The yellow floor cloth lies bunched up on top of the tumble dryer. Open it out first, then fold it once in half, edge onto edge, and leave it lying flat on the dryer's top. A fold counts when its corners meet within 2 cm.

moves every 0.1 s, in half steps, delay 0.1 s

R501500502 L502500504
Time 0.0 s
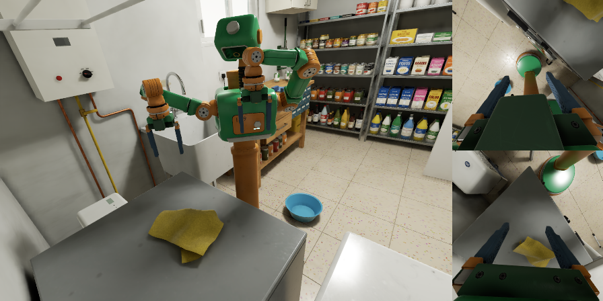C527 R440585418501600500600499506080e422537464 L519570419500600499400500494080e566522438

R510506493495492503500 L503504496501492506500
R523514479488480506496 L503510487506480515500
R533520467483472511500 L506514481508474520500
R535522464481468512496 L505514479507472523497
R534522465480468510500 L503514480507472523500
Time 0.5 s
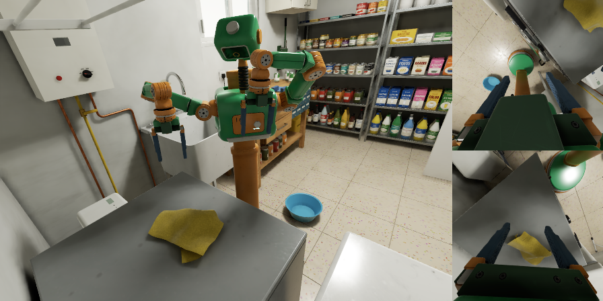C527 R445589412495599491598506521075e423536462 L519572416488599503403489479077e570524436

R532522466480468508500 L502514481507472523500
R531522464478468509500 L502514481507470521500
R534522465480468510496 L503514480507470521500
R535522464480468510500 L503514480507470523500
R535522464480468508500 L503516480507472523496
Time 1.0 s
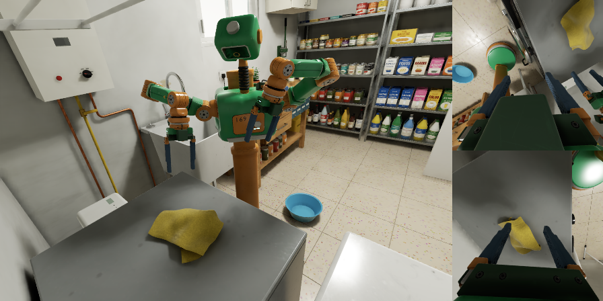C527 R453595403491596472586521546071e425534458 L520576410467594504416472453077e581529435

R533522463480468508500 L503516480507472523500
R533522463479468511497 L503514480507472523500
R534522465479468511500 L503514480507470521500e532518510
R534522465480468510500 L503514480507470521500
R534522465480468510500 L502512481507472523500
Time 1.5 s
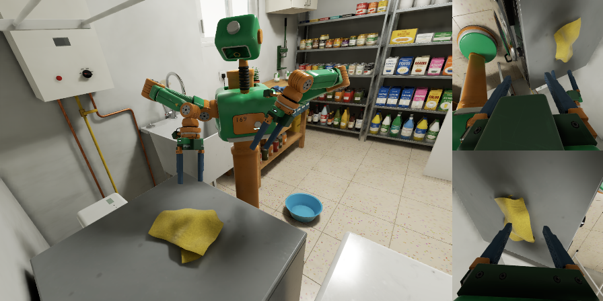C527 R462602393493588453567539563068e428532452 L520580404447585498439461431073e591536436

R534522465480468510496 L502514481507472523497
R534522465480468508500 L503516480508472520500
R532522466480470508500 L503514480508472520500
R523516475484478508500 L502510486506478517500
R512506489493488504500 L502504495502490508500
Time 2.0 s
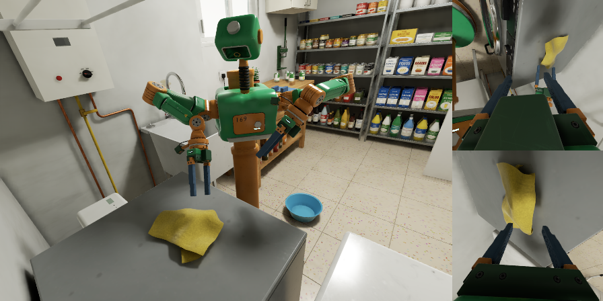C527 R470608383501579439544555571064e431534443 L521584398432573489468457416070e598542439

hold
hold
hold
hold
R492522493488502506500 L501506493503488510500
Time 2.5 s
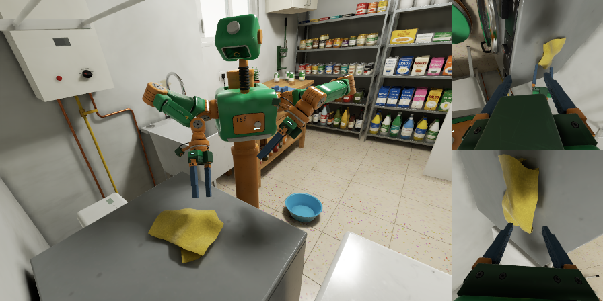C527 R471608382502578437542556571064e432535441 L521584398431572487471457415070e600544440

R486540485479504511500 L501512484507476519497
R486540478476506510500 L503516480509472522500
R485528472476504510500 L503516480507470523500
R484516468480502508500 L502514481507470523500
R482508469483502506484 L502514481507472523500
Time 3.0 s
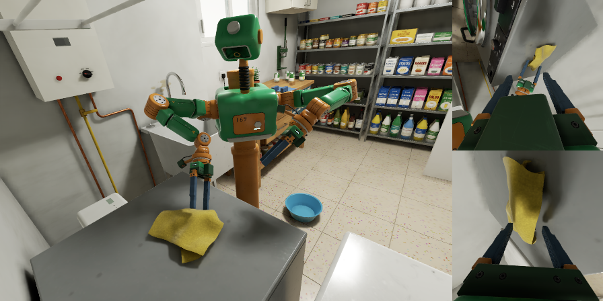C527 R468616377494567426539570560064e433544433 L521588393425561477494459409067e604548442

R488502481491502505500 L502516481508472520500
R495498496496502502472 L502516479508470520497
L502514479507470521500
R499498503500500500490 L502514481507470523500
R501498502500500500490 L502514481509472522500
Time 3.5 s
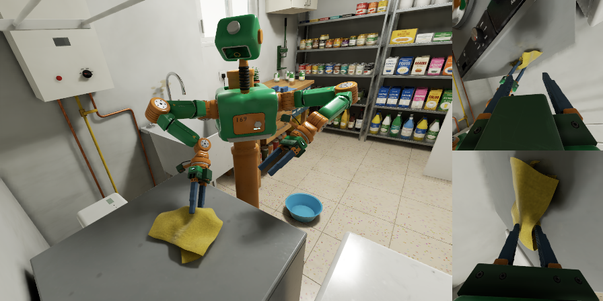C527 R465617373491560421537576554025e434547431 L521592387422546458530469410064e606551444

R500498500500500500490 L501514479507472523500e477470482
R501498502500500500490 L501514479507470521500e476474479
R499490503501500502490 L505514479508470520497e480492479
R498454501510498502490 L505514479508470520500e485510479
R498416501518496504490 L505514479507470521500e489524479
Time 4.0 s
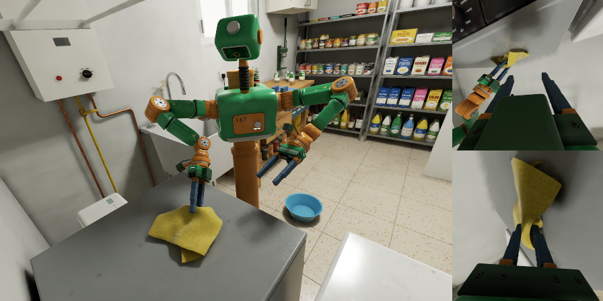C527 R465615373491561422536575555023e434546432 L522596381426534441557485420061e601547440

R504400503519490506490 L503514480507470521500e489534479
R508402503517482507500e499442555 L502514483507474521500e491536482
R509410500514474509500e492468549 L502508490505484513500e495524489
R508418498512468510500e493478539 L501502497502494504500e498508496
R510420497511466512500e499482530
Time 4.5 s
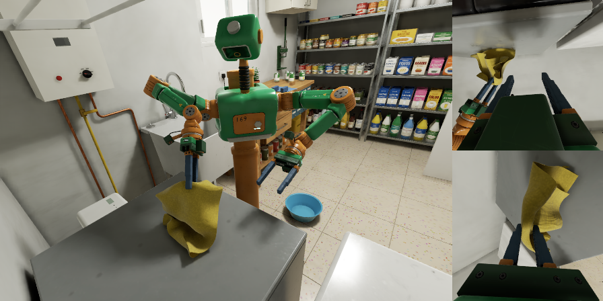C527 R466590372498572431522568570023e433530446 L522599376435526428574500433061e599554435

R511418499511464512500
R513420495510464511500
R516420492508464512500
R519418488502464512500
R520416485497464511500
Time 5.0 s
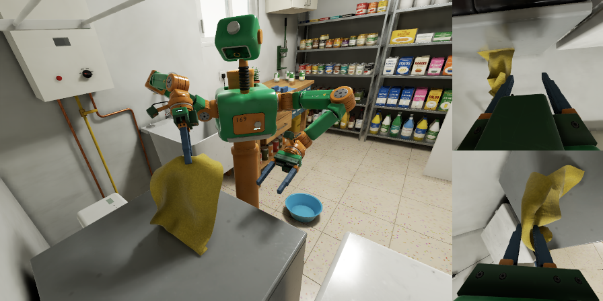C527 R469568370512579439490562578023e434526450 L522599376435526428574500433061e599554435

R519416481493464513500
R520418478493466513500
R516442483496474509500
R511464490496484505500
R506474495496488505500
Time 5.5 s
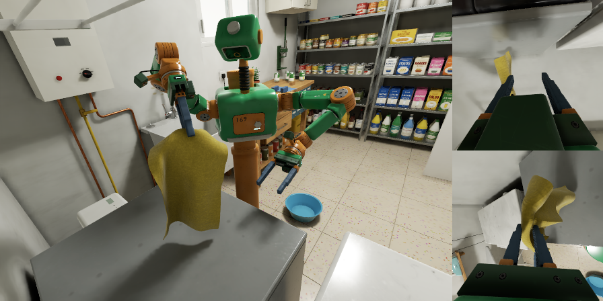C527 R474548365523577441463563568023e442523444 L522599376435526428574500433061e599554435

R506476495497490504500
R508476494498488505500e518508470
R512474494496488506500e515526454
R504482495498494501500e509532457
R496494497
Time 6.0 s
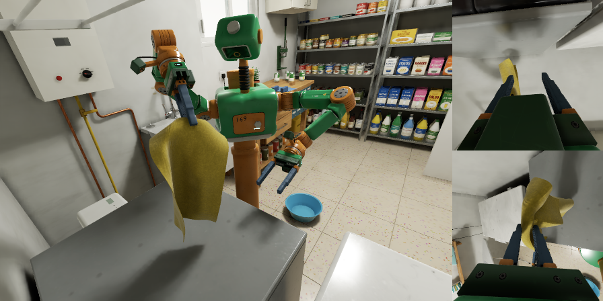C527 R477540363526577441453563562023e446525437 L522599376435526428574500433061e599554435

R496500502
hold
hold
hold
hold
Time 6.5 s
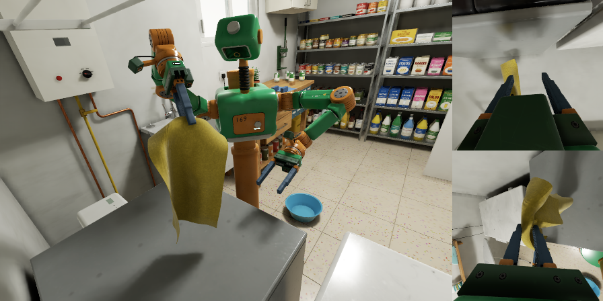C527 R476540363526577441454563562023e447527435 L522599376435526428574500433061e599554435

R502500504 L502500504
R503500505
hold
hold
hold
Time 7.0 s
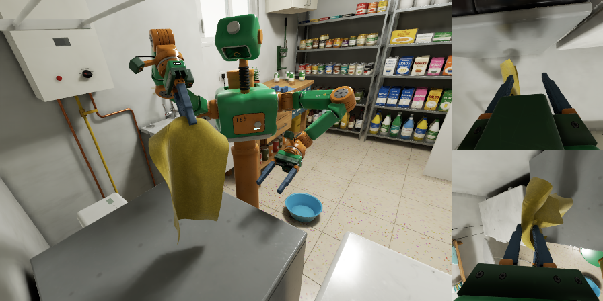C527 R476540363526577441454563562023e446527435 L522599377435526428574500433061e599554436

hold
hold
hold
hold
hold
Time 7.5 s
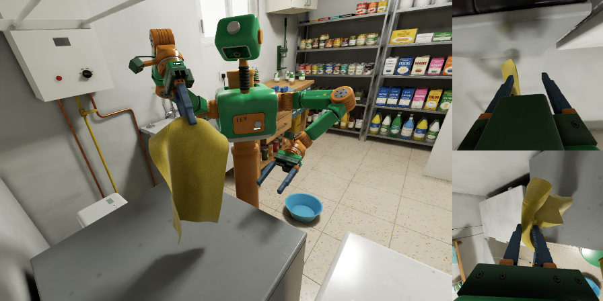C527 R476540363526577441454563562023e446527435 L522599377435526428574500433061e599554436

hold
hold
hold
hold
hold
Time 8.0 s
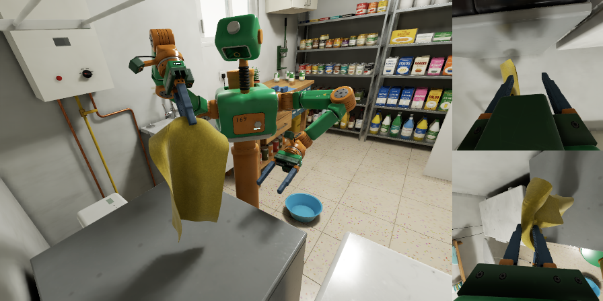C527 R476540363526577441454563562023e446527435 L522599377435526428574500433061e599554436

hold
hold
hold
hold
hold
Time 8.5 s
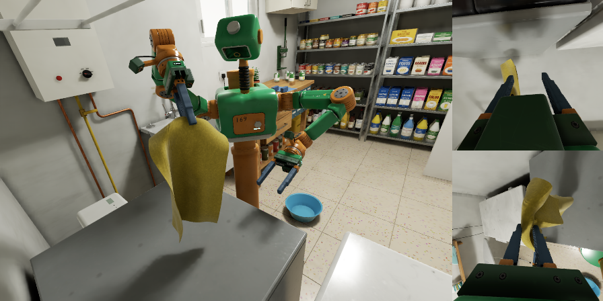C527 R476540363526577441454563562023e446527435 L522599377435526428574500433061e599554436

hold
hold
hold
hold
R499488512496494500500 L475494504497510511500
R499474521493488499500 L451492505493518522500e501562493
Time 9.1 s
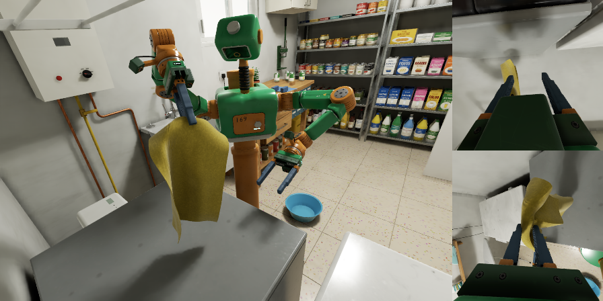C527 R476540363526577441454563562023e446527435 L522599377435526428574500433061e599554436

R497468524491484500500 L443492507491522527500
R497470524491486500500 L446490505490522528500
R498470523491486500500 L446490505490522525500
R499470525491486500500 L446492505490522525500
R498470523491486500500 L445492506491522527500
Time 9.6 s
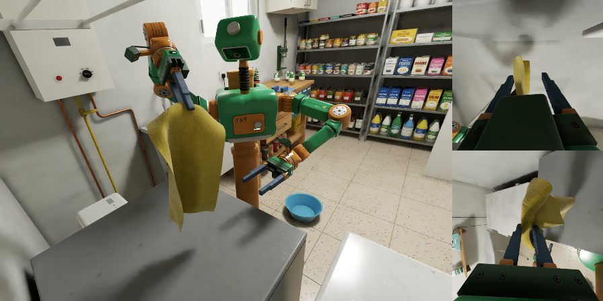C527 R476533368534572439447568551023e444526438 L508597377420505441559509420061e597571433

R498470523490484498500 L443494507491524527500
R498470523490484498500 L443492507490524525500
R498474523491486500500 L448492509491522522500
R501484515 L468496508496514513500
R504494507497498499500 L489498505498504505500
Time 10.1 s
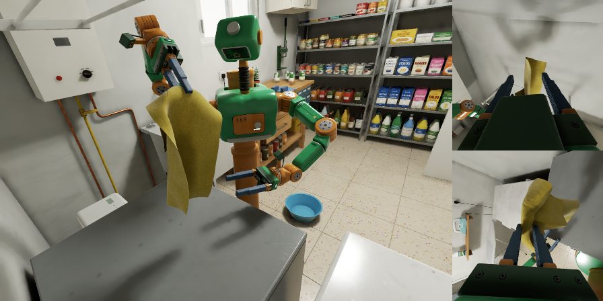C527 R475525374542566438441572537023e442525441 L493596378410481460539513409061e582579427

hold
hold
R502500504 L504500503
hold
hold
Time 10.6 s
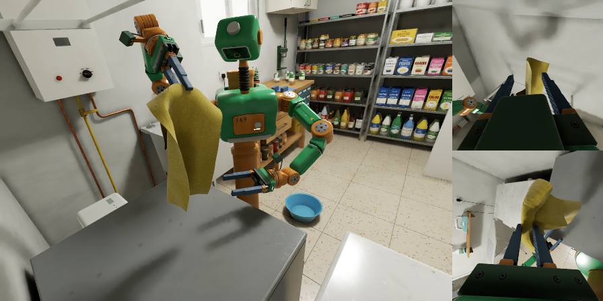C527 R475524374543566438441572536023e442525441 L492595378410479461536513408061e580580426

R500500504
hold
R502498504
hold
hold
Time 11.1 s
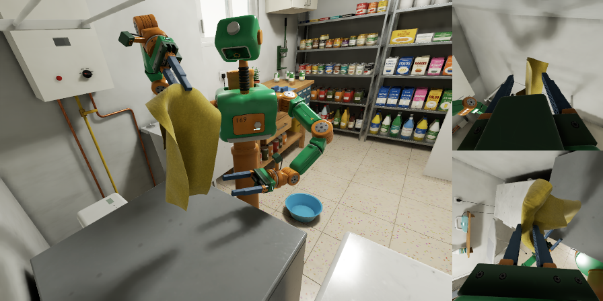C527 R474524374543566438441572536023e441525441 L492596378410479461537513408061e580580426

hold
hold
hold
hold
hold
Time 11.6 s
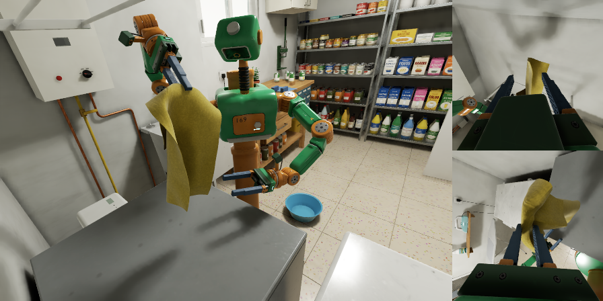C527 R474524374543566438441572536023e442525441 L492596378410479461537513408061e580580426

hold
hold
hold
hold
hold
hold
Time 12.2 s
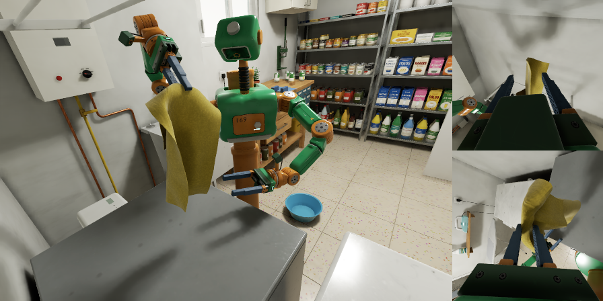C527 R474524374543566438441572536023e442525441 L492596378410479461537513408061e580580426

hold
hold
hold
L479494490501502506494
L455490478501504511490
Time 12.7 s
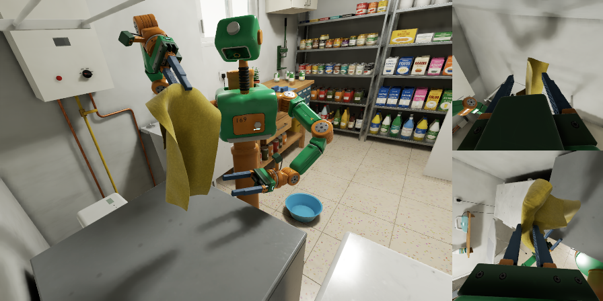C527 R475524374543566438441572536023e442525441 L492595378410479461536514408061e580580426

L443488473502504512500
L443488473502502512495
L444488475502502512500
L450488476501502511500
L470490486501500506500
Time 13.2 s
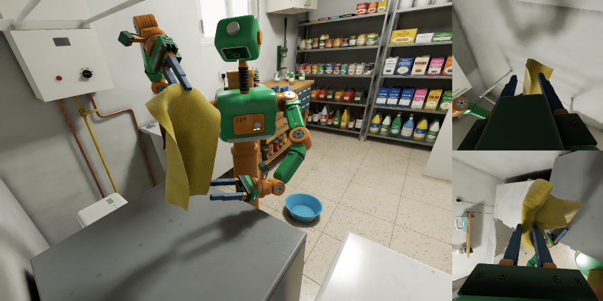C527 R474524374543566438441572536023e442525441 L476593370412469465531519407046e561584424

L490494498
hold
L504500503500500500485
hold
hold
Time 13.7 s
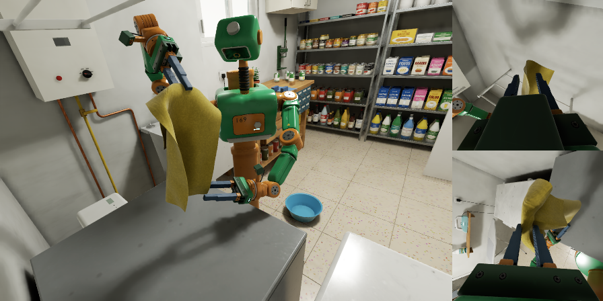C527 R475524374543566438441572536023e442525441 L474592369412468465530520407031e552585426

hold
L503498505500500500484
hold
hold
L502496504
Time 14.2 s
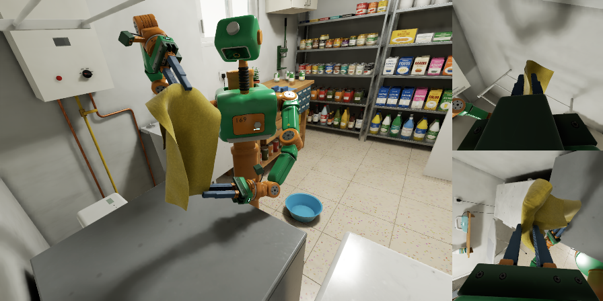C527 R474524374543566438441572536023e442525441 L474592369412468465530520407015e552585426

L502496504500500500485
L502498504
hold
hold
hold
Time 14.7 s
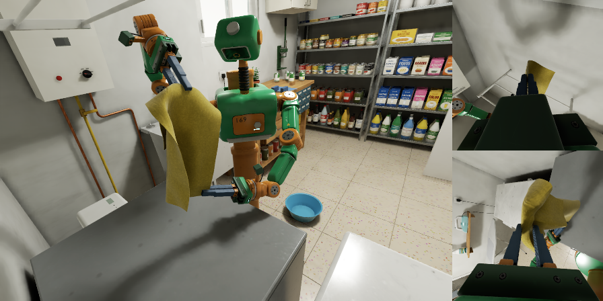C527 R474524374543566438441572536023e442525441 L474592368412468465530520407002e552585426

L502496504
hold
hold
hold
hold
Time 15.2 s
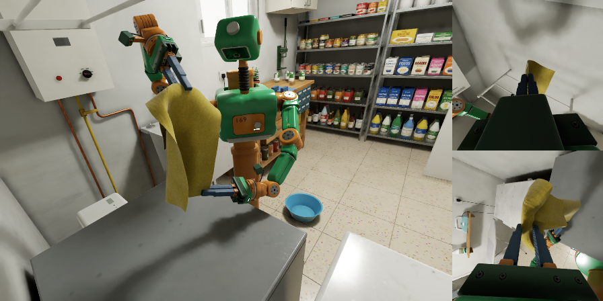C527 R474524374543566438441572536023e442525441 L473592368412468465530520407002e552585426

hold
L504496507
hold
hold
hold
